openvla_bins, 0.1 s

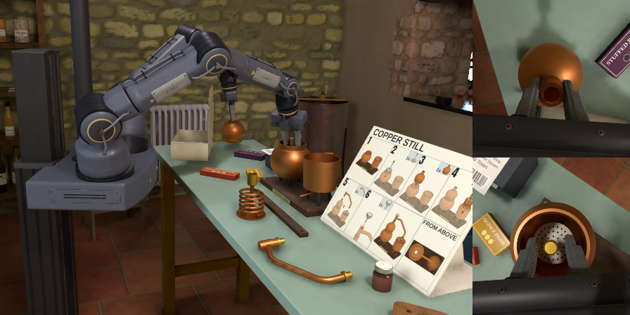R 189 -52 1617, 18 77 62, 88 16 -45, 34. L -14 -179 2128, 12 95 29, 13 27 -95, 28. Base. Camera 546, 3 -96 -27

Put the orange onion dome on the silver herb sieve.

128 128 128 128 128 128 79 139 119 117 128 132 129 0 128 128 128
